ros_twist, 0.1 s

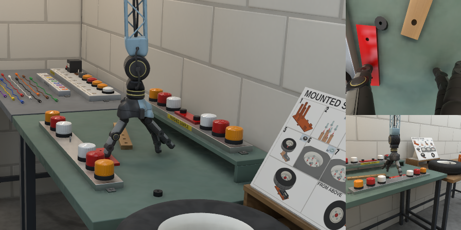R 618 -70 878, -1 0 -100, 97 -26 -1, 152, tips 0 -93 176, 30 125 157, 0 90 178, -30 125 157. Camera -478 -1518 1448, 64 73 -24, 76 -65 5

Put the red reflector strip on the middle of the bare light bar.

twist: {linear: {x: 0.003, y: -0.057, z: 0.000}, angular: {x: 0.00, y: 0.00, z: 0.00}}
gripper: {position: 0.152}
thumb: {thumb_x: 0.000, thumb_y: 0.000, thumb_z: 0.000}
index: {index_x: 0.000, index_y: 0.000, index_z: 0.000}
middle: {middle_x: 0.000, middle_y: 0.000, middle_z: 0.000}
ring: {ring_x: 0.000, ring_y: 0.000, ring_z: 0.000}
